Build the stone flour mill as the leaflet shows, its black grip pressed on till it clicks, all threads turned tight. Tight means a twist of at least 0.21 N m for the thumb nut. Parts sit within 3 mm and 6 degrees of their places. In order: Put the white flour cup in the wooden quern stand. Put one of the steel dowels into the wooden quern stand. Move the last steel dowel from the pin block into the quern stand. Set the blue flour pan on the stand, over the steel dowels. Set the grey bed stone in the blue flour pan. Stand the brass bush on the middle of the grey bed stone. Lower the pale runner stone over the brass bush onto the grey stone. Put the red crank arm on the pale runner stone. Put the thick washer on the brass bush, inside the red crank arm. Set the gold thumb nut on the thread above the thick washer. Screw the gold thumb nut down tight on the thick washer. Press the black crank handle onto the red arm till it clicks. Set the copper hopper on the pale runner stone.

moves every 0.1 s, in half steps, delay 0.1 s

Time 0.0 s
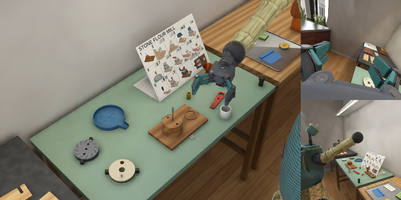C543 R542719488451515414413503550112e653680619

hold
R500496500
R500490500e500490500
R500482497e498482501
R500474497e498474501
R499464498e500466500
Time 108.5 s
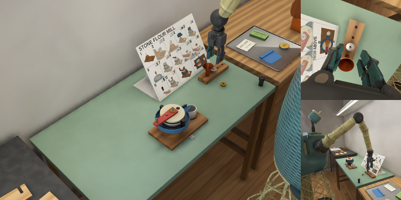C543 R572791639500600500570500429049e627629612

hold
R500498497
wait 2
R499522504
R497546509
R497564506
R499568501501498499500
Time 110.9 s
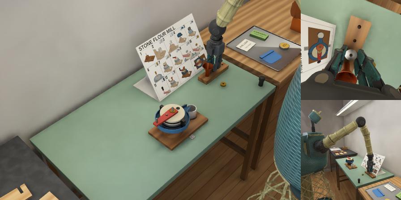C543 R572803641500600500571500429030e622636616

R506432505501500501500
R497438489504498507500
R483452468507498510500
R464462442510496515500
R451468421515494519500
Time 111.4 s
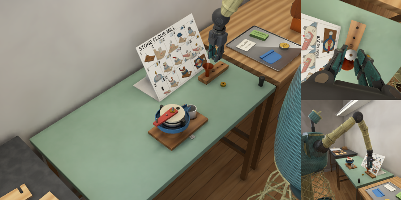C543 R570787637494600504571507430030e625623607

R447470410515494519500
R446470406513494518500
R446472406510494515500
R446476406508494512500
R447478407506494508500
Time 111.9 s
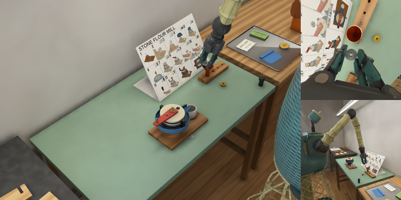C543 R554779610476596516572528437030e599610575

R447478407504494504500
R447476407501494501500
R446478406500494500500
R447480407501494499500
R447482407501494499500
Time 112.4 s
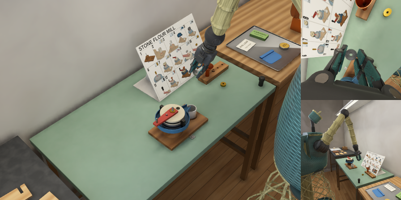C543 R541773586474595517575531442030e587605547

R444484404498494496500
R444486404494494492500
R446492406492494488500e502498504
R447496407490494485500
R446500406487494482500
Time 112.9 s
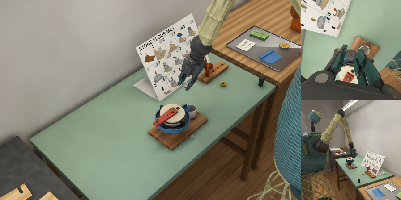C543 R526770560481597514580524445030e584604540

R446504406487494479500
R452506417487494479500
R461508431487494482500e475540556
R473508450490496488500e482538557
R483506468493498493500e489528541
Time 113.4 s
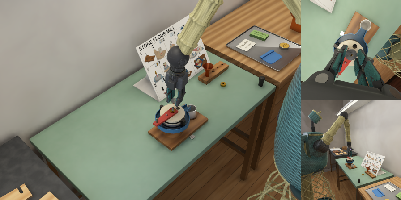C543 R513772537498600502585503448030e578614552

R492502485e495514520
hold
hold
hold
R499500501
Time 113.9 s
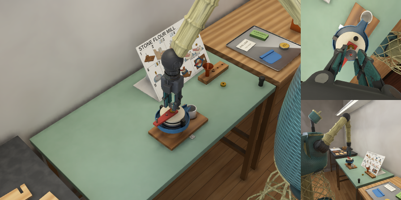C543 R512772534500600500586500448030e578615555

hold
hold
R500500500
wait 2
R500500500
hold
